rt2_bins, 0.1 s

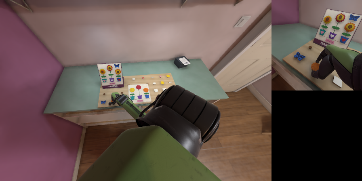R 490 -164 26, 20 32 -93, 88 -48 3, 19, tips 15 23 124, 15 70 125, 6 44 67, -10 40 59. Base. Head -46 57. Camera 98 -50 756, 37 -39 -84, -72 -69 0

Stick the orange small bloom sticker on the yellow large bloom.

0 128 128 128 128 128 128 245 128 126 128 128 130 128 128 128 128 128 128 128 128 128 128 128 128
